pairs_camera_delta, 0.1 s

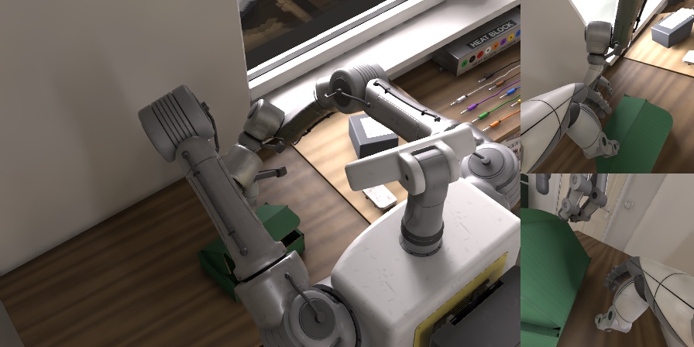R -72 67 1960, 1 84 54, -87 28 -41, 54, tips 13 15 134, 26 86 136, 7 86 135, -11 44 71. L -24 82 1777, 13 79 60, 23 56 -79, 54, tips 13 -16 134, 25 -86 136, 7 -86 135, -11 -43 71. Base. Camera 2383, -8 -65 -75

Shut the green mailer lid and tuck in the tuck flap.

R: position x=+0 y=+0 z=+0 rotation rx=+0.0 ry=+0.0 rz=+0.0 grip=+1 thumb thumb_x=+0 thumb_y=+0 thumb_z=+0 index index_x=+0 index_y=+0 index_z=+0 middle middle_x=+0 middle_y=-1 middle_z=+0 ring ring_x=+0 ring_y=+0 ring_z=+0 | L: position x=+1 y=+1 z=+0 grip=+1 thumb thumb_x=+0 thumb_y=+0 thumb_z=+0 index index_x=+0 index_y=+0 index_z=+0 middle middle_x=+0 middle_y=+0 middle_z=+0 ring ring_x=+0 ring_y=+0 ring_z=+0 | base forward=+0 left=+0 turn_left=+0.0
